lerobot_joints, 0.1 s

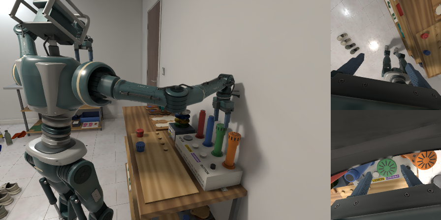R joints 59 79 -45 60 76 -96 25, 395 -673 265, 5 -5 -100, -73 -68 -1, 76. L joints -24 134 58 105 135 -99 50, 353 221 504, 0 0 -100, 0 -100 0, 110. Torso joints 492. Base. Camera -439 -755 583, 86 40 -32, 44 -90 5
{"right_j1.pos": 59.4, "right_j2.pos": 79.4, "right_j3.pos": -44.6, "right_j4.pos": 60.1, "right_j5.pos": 76.2, "right_j6.pos": -96.5, "right_j7.pos": 24.5, "right_grip.pos": 69, "left_j1.pos": -24.3, "left_j2.pos": 134.5, "left_j3.pos": 58.0, "left_j4.pos": 105.2, "left_j5.pos": 135.4, "left_j6.pos": -98.8, "left_j7.pos": 50.3, "left_grip.pos": 100, "t1.pos": 491.9, "forward.pos": 0.0, "left.pos": 0.0, "turn_left.pos": 0.0}

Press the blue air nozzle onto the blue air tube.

{"right_j1.pos": 54.9, "right_j2.pos": 85.3, "right_j3.pos": -44.2, "right_j4.pos": 74.6, "right_j5.pos": 82.5, "right_j6.pos": -96.1, "right_j7.pos": 34.6, "right_grip.pos": 63, "left_j1.pos": -24.3, "left_j2.pos": 134.5, "left_j3.pos": 58.0, "left_j4.pos": 105.2, "left_j5.pos": 135.4, "left_j6.pos": -98.8, "left_j7.pos": 50.3, "left_grip.pos": 100, "t1.pos": 491.9, "forward.pos": 0.0, "left.pos": 0.0, "turn_left.pos": 0.0}
